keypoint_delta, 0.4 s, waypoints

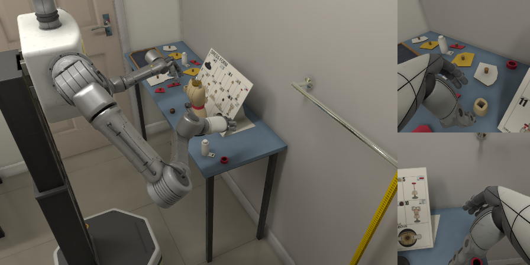R 72 927 1151, 8 76 64, 99 -15 6, 100, tips 9 -7 134, 24 109 135, 7 109 135, -11 110 131. L -125 1031 1729, 47 88 -5, -10 -1 -99, 57, tips 13 -14 134, 25 -88 136, 7 -88 136, -11 -44 71. Base. Camera 1916, -1 64 77, 100 1 0

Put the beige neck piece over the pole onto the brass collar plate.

R500500500500500499500500499m500500500r500500500 L521542500502501506500499497t500498500i500502500m500502500r500500500 B500500500
